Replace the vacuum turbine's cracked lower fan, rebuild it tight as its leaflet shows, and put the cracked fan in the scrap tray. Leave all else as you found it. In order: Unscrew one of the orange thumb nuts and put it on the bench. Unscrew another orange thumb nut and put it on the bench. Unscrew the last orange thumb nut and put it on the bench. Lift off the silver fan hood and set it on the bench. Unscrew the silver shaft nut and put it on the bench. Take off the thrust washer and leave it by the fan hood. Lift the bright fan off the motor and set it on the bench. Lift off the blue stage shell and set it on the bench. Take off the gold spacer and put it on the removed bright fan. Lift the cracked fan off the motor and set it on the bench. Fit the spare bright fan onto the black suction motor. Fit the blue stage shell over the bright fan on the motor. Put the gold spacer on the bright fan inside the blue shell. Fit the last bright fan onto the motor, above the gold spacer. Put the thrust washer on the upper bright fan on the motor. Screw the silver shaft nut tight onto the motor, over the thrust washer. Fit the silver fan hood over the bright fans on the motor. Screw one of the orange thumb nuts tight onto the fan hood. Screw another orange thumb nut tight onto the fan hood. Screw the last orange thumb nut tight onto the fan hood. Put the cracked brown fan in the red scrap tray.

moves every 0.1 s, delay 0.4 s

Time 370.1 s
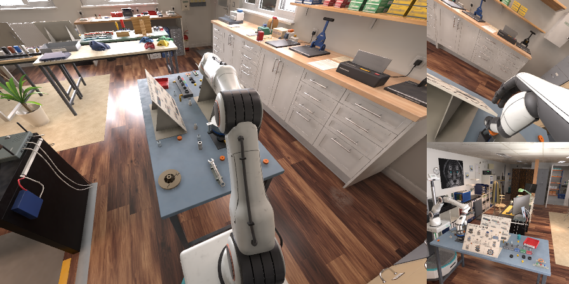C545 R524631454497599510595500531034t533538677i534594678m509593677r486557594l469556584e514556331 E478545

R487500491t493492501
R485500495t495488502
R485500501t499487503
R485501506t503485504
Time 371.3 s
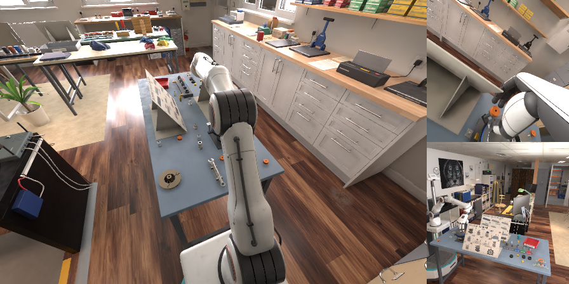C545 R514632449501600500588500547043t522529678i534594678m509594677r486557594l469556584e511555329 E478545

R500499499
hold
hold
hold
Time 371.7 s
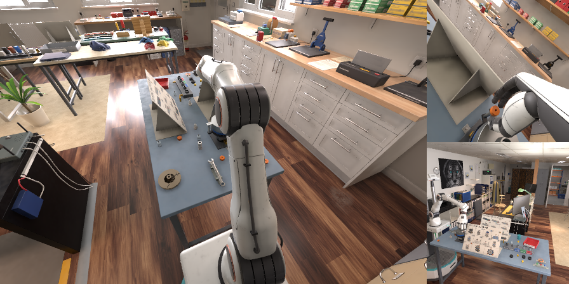C545 R514631449500600500573500568034t521538677i534594678m509594677r486557594l469556584e514550323 E478545

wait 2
R501499498t500504500i499495500m500498501
Rt500506500i499494500m500496501
Ri500494499m500495500
Rt500506500i500494500m500494500
Rt500506500i500495500m500494500
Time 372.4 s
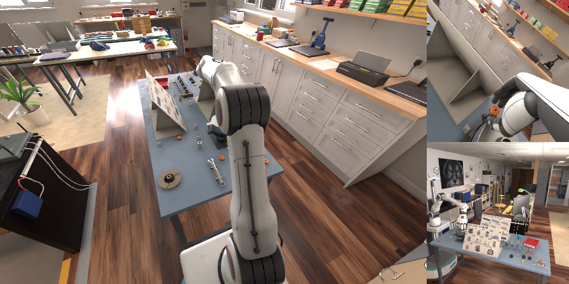C545 R514631449500600500573500568034t521538677i534594678m509593677r486557594l469556584e514549322 E478545

Rt500501499i500495500m500495500
Ri500500499m500494499
Rt501510497i499495498m500497498
Rt502521494i498491497m500493496r500500496l501500497
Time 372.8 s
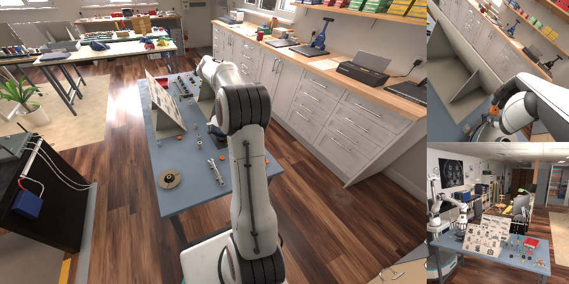C545 R514631449500600500573500568021t521544677i534587678m509587678r486557594l469556584e514549322 E478545

Rt503528491i498487496m499491495l501501496
R500499499500504500500t502522494i498489497m500492497r500500496
R500499500500518500500r500500496l501501496
R501499500500533500500t503522493i498488496m500491496r500501496
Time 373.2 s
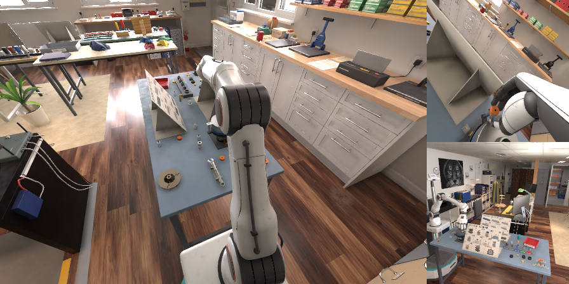C545 R514631449500600500573500568019t521545677i534585678m509584678r486557594l469556584e514549322 E478545

R501499499500536500500t505524492i497488496m499490495r500501496l501501497
R501499499500532500500t508527491i497487495m499488494r500501496l500501497
R502499499499529500500t510529490i497487495m499486494r500501496l500501497
R502499498499527500500t512529490r500501496l500501497
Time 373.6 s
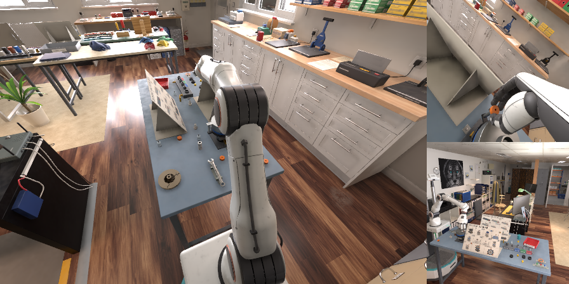C545 R514631449500600500585500553017t518547677i534584678m509585678r486557588l470557579e511554329 E478545

R501499498499520500500i497488496r500501496l500501497
Rt513529490r500501497
R502499498499502500500
Rt514529490r499502499l500500499
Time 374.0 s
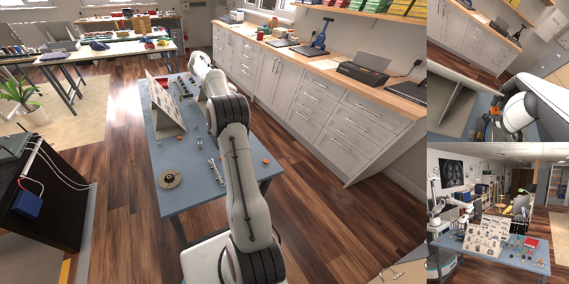C545 R514631449500600501600500509015t515547676i534583677m509585678r486558583l469558575e507569341 E478545

Rt514528491
Rt507513497i498494498m499493497r500501500
Rt499500500i500500499m500500501r501499500l500500501
Rt499499500i500501500m500501500
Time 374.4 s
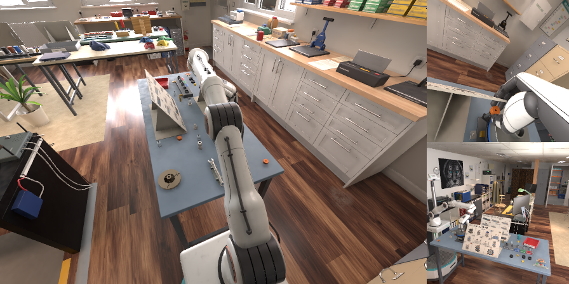C545 R514631449500600500600500497015t515548676i534583678m509585678r486559580l469559573e506574344 E478545

Rt500499500i500502500m500502500r500499500
Rt501499499i500502500m500503499l501500500
R500500498t501498499i500503500m500504500
Rt503493500i500509500m500507500r500499503l501499502
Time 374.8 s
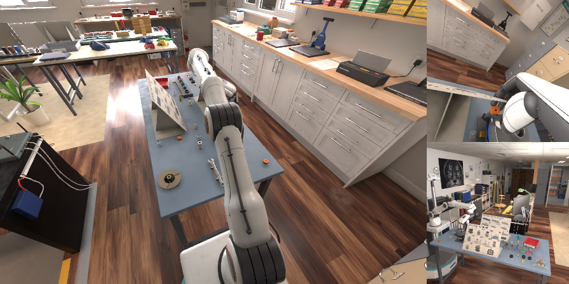C545 R514631449500600500600500497018t515546677i535584677m509586679r486560580l468559573e506574345 E478545

Rt505494500i499508500m500505500r500498509l501496505
Rt505497501l501496506
R501499499r499499505l501498507
R501499499500493500500r500500503
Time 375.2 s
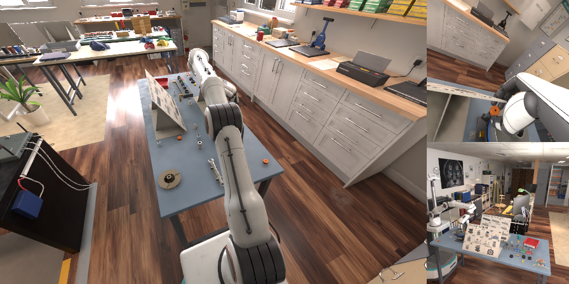C545 R514631449500600500600500496024t516543676i535587678m509590678r486559580l469559573e506574345 E478545

R501499499500482500500r500500503l500501504
R500498499500476500500r500500503l500500503
R500497499501474500500r500500503
R500498499501469500500
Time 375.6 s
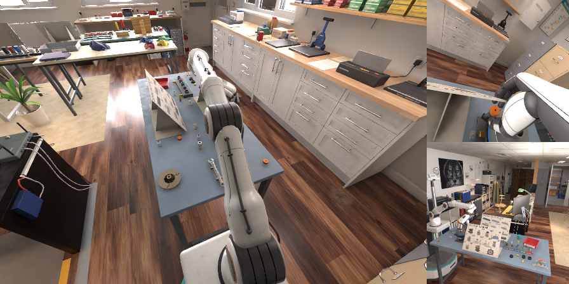C545 R514631449500600500600500497034t521539677i534594678m509594678r486557589l470555580e506572343 E478545

R500498498501464501500r500500502
R500498498501465501500
R500497499502479501500
R500498499
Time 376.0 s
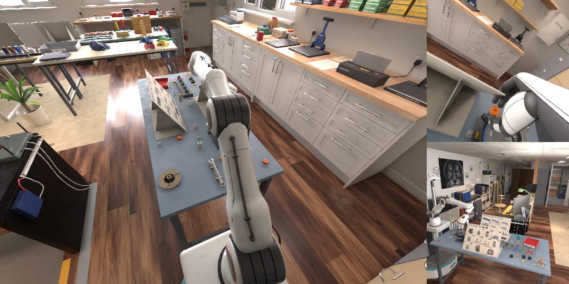C545 R514631449501600499594500534033t521539677i534594678m509594678r486557593l469555584e510557331 E478545

R499499499
hold
hold
Rt500502500i500501501m500499500
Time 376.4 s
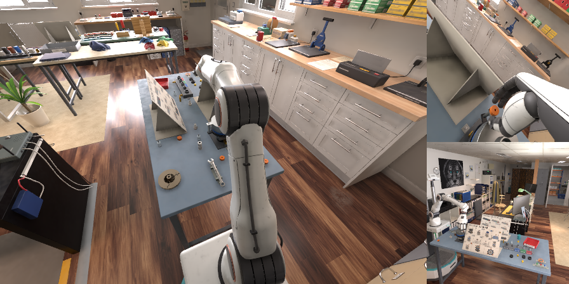C545 R514631449500600499573500568033t521539677i534594678m509594678r486557594l469555584e514549323 E478545

Rt500506500i500496501m500495500
Ri500496500
Rt500505500i500493500m500495500
Rt500505500i500493500m500495500
Rt500500499m500495500
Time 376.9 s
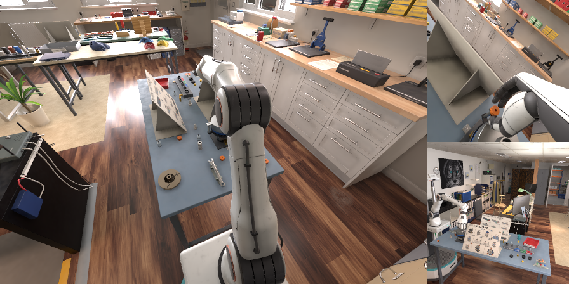C545 R514631449500600500574500568033t521540677i534595678m509593678r486557594l469555584e514549322 E478545

Ri500493500m500495500
Rt501508498i499496499m500498499r500500499
Rt502519495i498492497m500494497r500501497l501501497
Rt503529492i497489495m499490495r500500496l501501496
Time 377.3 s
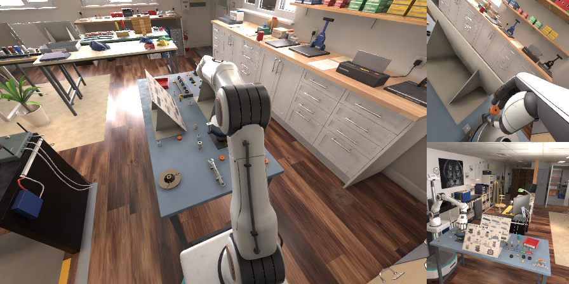C545 R514631449500600500574500568020t521545677i534587679m509587678r486557594l469555584e514549322 E478545

Rt503530490i498486494m499488494r500500496
R501499499500510500500i498486495r500500496l501501496
R501499499500526500500t503527490r500500496
R501499500500536500500r500500496l501501497
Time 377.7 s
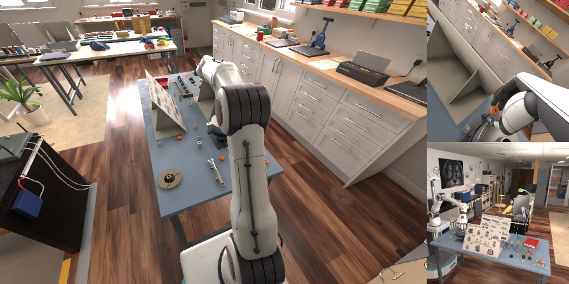C545 R514631449500600500574500567017t521546676i534585679m509585678r486557592l470556583e514549322 E478545

R501499499499534499500t506527491r499501496l500501497
R502499499499530499500
R502498498499527500500t511526491m500486494r500501496l500501497
R502499498499524500500
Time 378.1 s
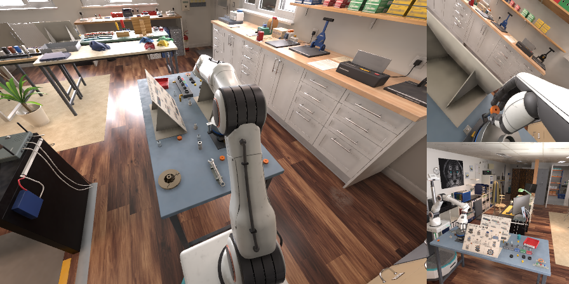C545 R514631449500600501588500547015t518548676i534584678m508586678r486557587l470557578e510556330 E478545

R502499497499515500500t514527491r500501497l500501497
hold
Rt516527491r499502498
hold
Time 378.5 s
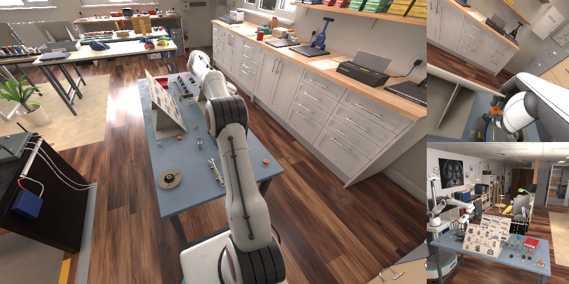C545 R514631449500600500600500505014t514548676i535582678m509585678r486558583l470558575e506572343 E478545

Rt511519495i497492497m499490496
Rt503506499i499497499m500497499r500499500
Rt499500500i500501500m500501500r500499501
Rt500499500m500502500
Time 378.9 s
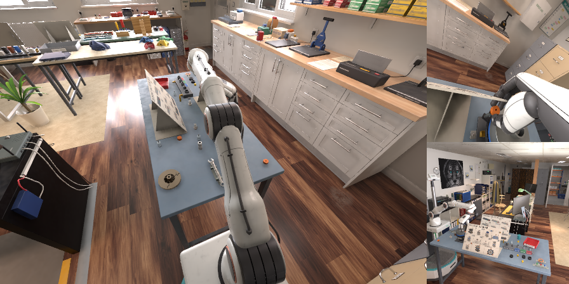C545 R514631449500600500600500497014t515548676i535582678m509585678r486559580l469559572e506574344 E478545

Rt500499500i500502500m500502500
Rt500498500i500502500m500503500
Rt502495500i499507500m500506500r500499503l500499502
Rt505492500i500510500m500506500r500500505l500498505
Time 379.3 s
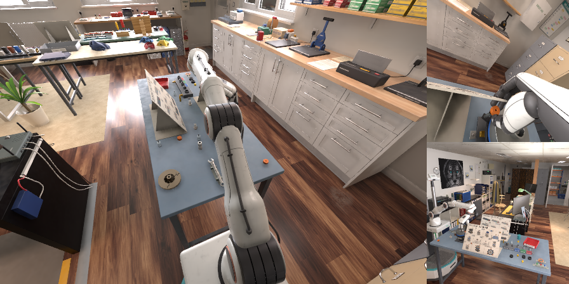C545 R514631449500600500600500497018t514546676i535584678m509586678r486559580l469559572e506574345 E478545

Rt506494500i499508500m500505500r500499505l500498504
Ri499503500r500499509l501498507
Rt503500500l500500505
R500499499r500500506
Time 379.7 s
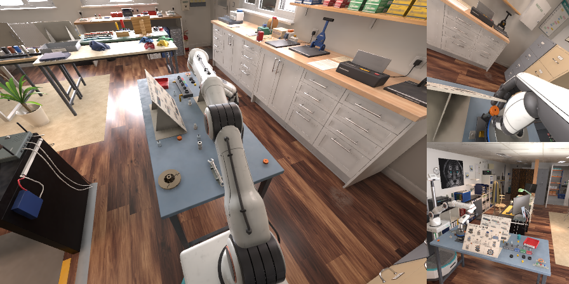C545 R514631448500600500600500496026t515542676i535589678m509591678r486558582l469559574e506575345 E478545

Rr500500503l501500502
Rl501500502
hold
Rl500499502
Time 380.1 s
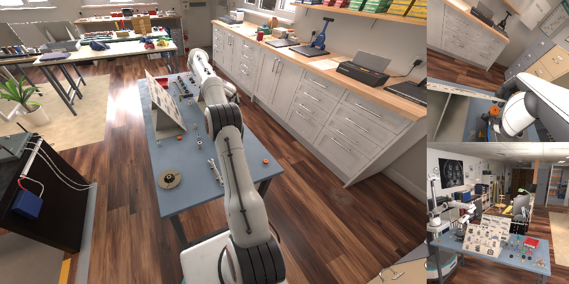C545 R514631448500600500600500496035t521538676i534594678m509595678r486557591l469557581e506575345 E478545

hold
R501497499t500498500i500502500m500501500
R501489499
R500481498m500501500l501500500
R500481494500496500500
R500484491500491500500
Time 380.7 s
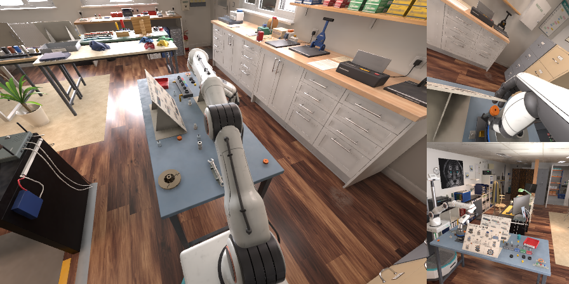C545 R514631449500600499600500496035t521538676i534594678m509595678r486557594l469556584e506575345 E478545

R500489487500486500500
R500495483500483500500
R500498480501480500500
R499497477501477500500
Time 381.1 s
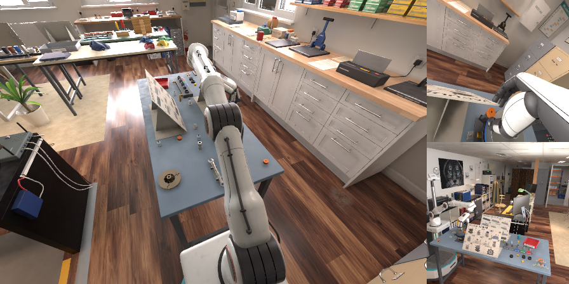C545 R514624447500600500600500501038t521536676i534596678m509596678r486557594l470556584e506569341 E478545

R498496475500475500500
R499497472500472500500
R499497469500469501500
R500496467500468501500
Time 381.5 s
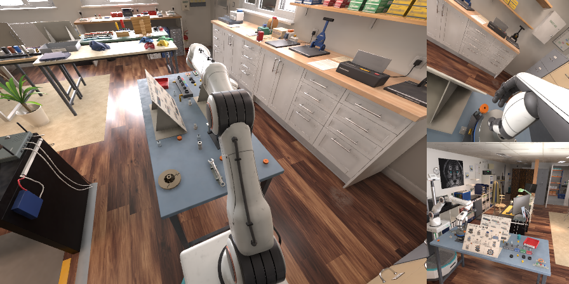C545 R514623440501600500596500528038t521536676i534596678m509596678r486557594l470556584e510551324 E478545

R500496466501466500500
R500497466501465501500
R500498467500466501500
R501502470500470501500
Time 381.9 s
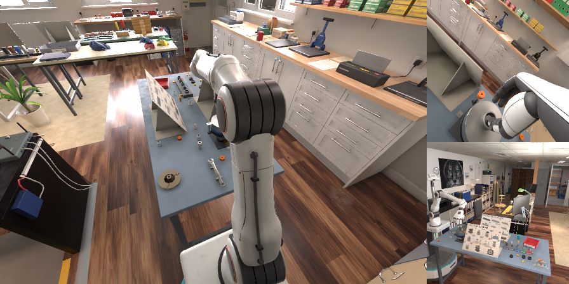C545 R513622428500600499574500567038t521536676i534596678m509596678r486557594l470556584e517538301 E478545

R501505474500474501500
R501507477499476501500
R501509479499478501500
R501511480500479501500
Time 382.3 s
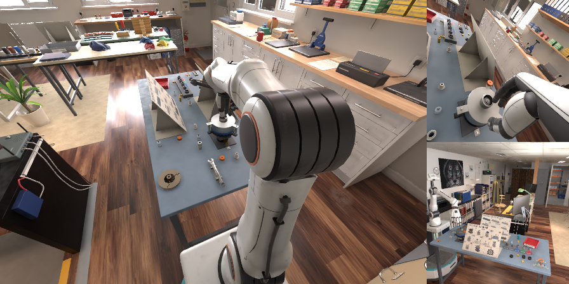C545 R513622414501600500531500595038t521536676i534596678m509596678r486557594l470556584e523533280 E478545

R501512480500479501500
R500516480499479501500
R500521481499480501500
R500526482499481501500
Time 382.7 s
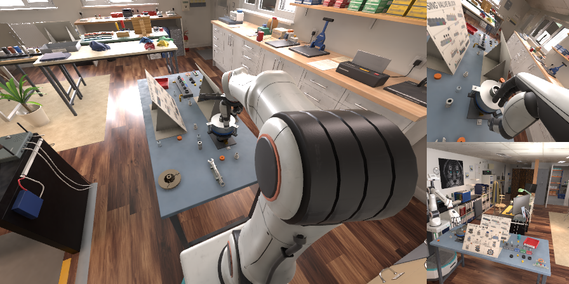C545 R513625404501600500496500600038t521536676i534596678m509596678r486557594l470556584e524532272 E478545

R500536483499482501500
R500545485499484501500
R500548488500487501500
R501543491500491501500
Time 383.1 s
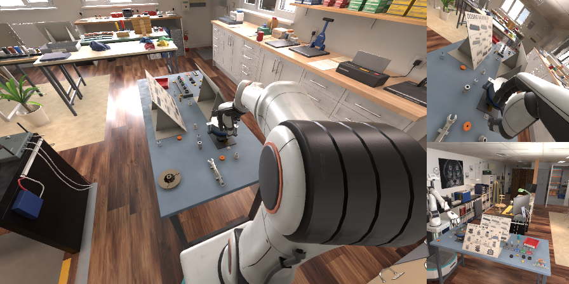C545 R513633396501600501465500594038t521536676i534596678m509596678r486557594l470556584e524532271 E478545

R501533494500494500500
R500520496500497500500
R500508498
hold
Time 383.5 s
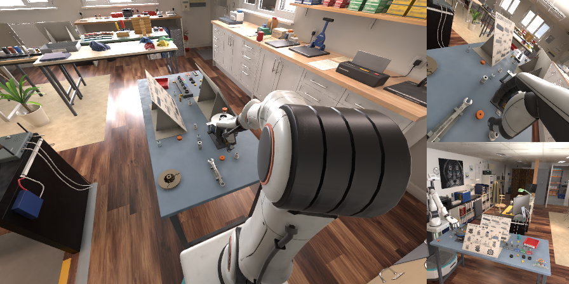C545 R513652390500600500445500584038t521536676i534596678m509596678r486557594l470556584e525533280 E478545

hold
hold
hold
hold
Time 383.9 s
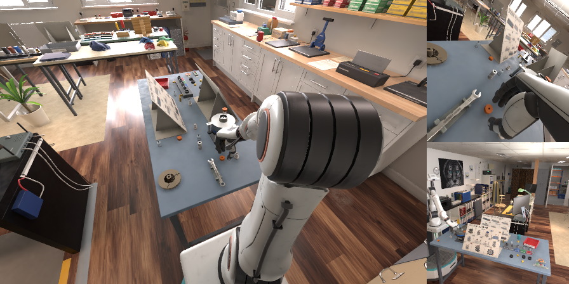C545 R513660389500600500442500581038t521536676i534596678m509596678r486557594l470556584e526533284 E478545

R499500500
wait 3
R495503500
R491508500
R492513499
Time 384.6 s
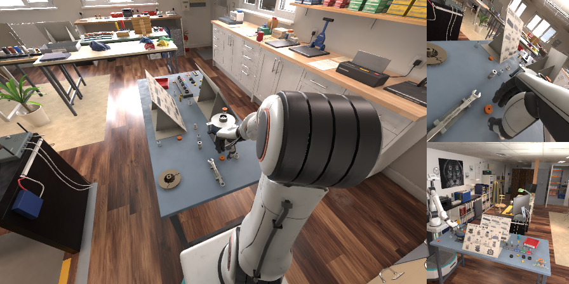C545 R513660389500600500442500581038t521536676i534596678m509596678r486557594l470556584e525533284 E478545

R496514499
R499512499
R500508499
R500504499
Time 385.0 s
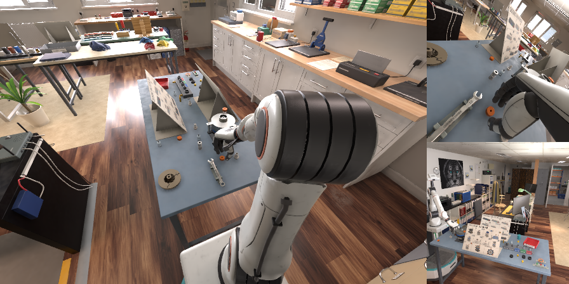C545 R510663389500600500442500581038t521536676i534596678m509596678r486557594l470556584e525534286 E478545

hold
hold
Rt500503500i500497500m500497500
Rt500505500i500495500m500495500
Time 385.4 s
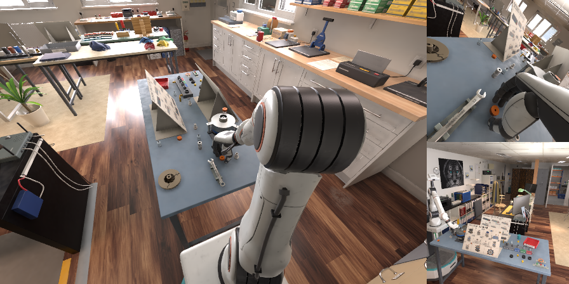C545 R510667389500600500442500581038t521536676i534596678m509596678r486557594l470556584e526534289 E478545

Rm500495500
Rt500504500i500495500m500495500
Rt500503500i500495500m500495500
Rt500503500i500495500m500495500
Rt500503500i500495500m500495500
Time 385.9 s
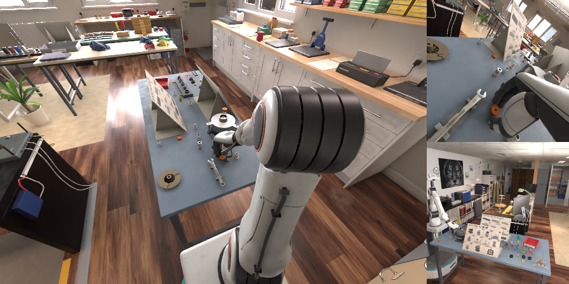C545 R510667389500600500442500581030t521540676i534592678m509592678r486557594l470556584e526534289 E478545

Rt500504500i500495500m500495500
Rt500499500i500499500m500495500
Rt500503499i499498499m500498499
Rt501511497i499495498m499496497r500501497l500500498
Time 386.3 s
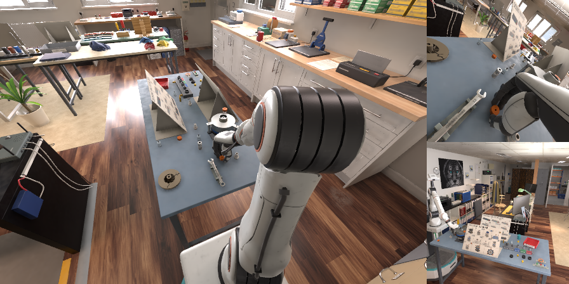C545 R510667389500600500442500581021t521544676i534587678m509586678r486557594l470556584e526534289 E478545

Rt502518495i498493497m499495496r500500496l501500496
Rt501514497i499494499m499495498r500500496
Rt501513497i499494498r500500496l501501496
Ri499493498r500500496l501501496
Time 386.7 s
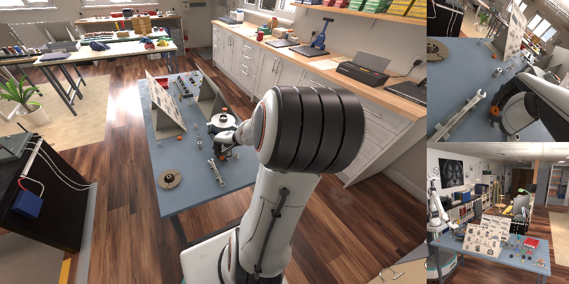C545 R510667389500600500442500581019t521544676i534585678m509583678r486557593l470556584e526534289 E478545

Ri499492497m500494497r500500496
Rt501513496r500501496l500501497
R500498500r499501496l500501497
R500490501t501514496m500494498r499501496l500501497
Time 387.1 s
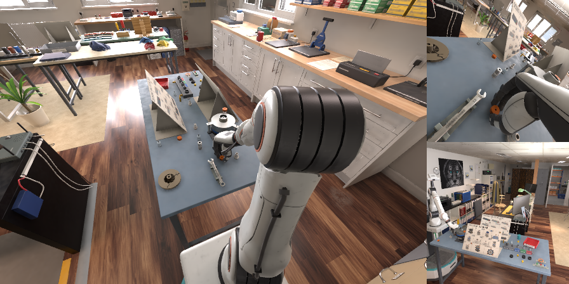C545 R510667389500600500442500581017t521546676i534585678m508584678r486557587l470557579e526534289 E478545

R499479502500499500500t501515496r499501497l500501497
R497468507500497500500t501516496i498492498m500493498r500502498
R494459513500495500500t502517495i498491497m500492497r500502498l500501498
R492451518499493500500l500501499
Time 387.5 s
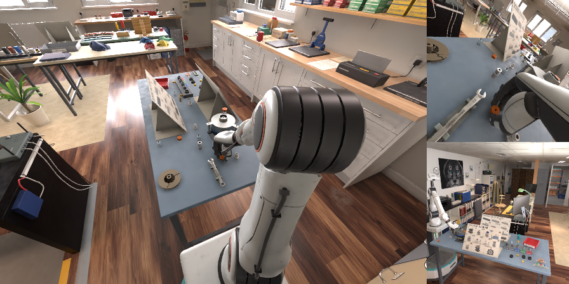C545 R510666389500600500442500581017t521546676i534584678m509583677r486557583l470558575e525534288 E478545

R491447520499492500500r499502499
R491450521499491500500r499502499
R490457522499491500500
R488467525500490501500
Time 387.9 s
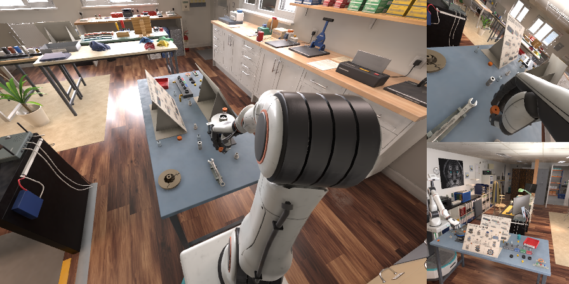C545 R507649395500600501436500577017t521546676i534584678m509583678r486559580l469559572e525533283 E478545

R487475529500489501500
R485483534500487500500
R483489537500486501500
R485495533500487501500
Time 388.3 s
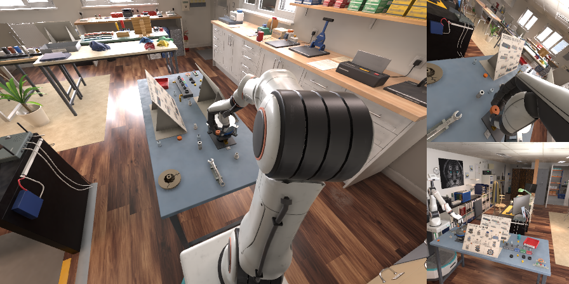C545 R502629405500600500426500567017t521546676i534584678m509583678r485561579l469560572e525534288 E478545

R489500524500490501500
R493506514501494501500
R497510506
R499506502
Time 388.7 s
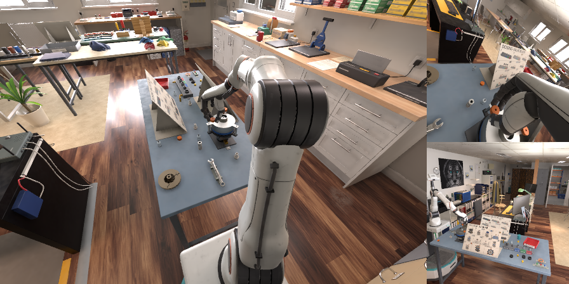C545 R496624419501600499414501551017t521546676i534584678m509583678r485561579l469560572e525539306 E478545

R500502500
hold
hold
hold
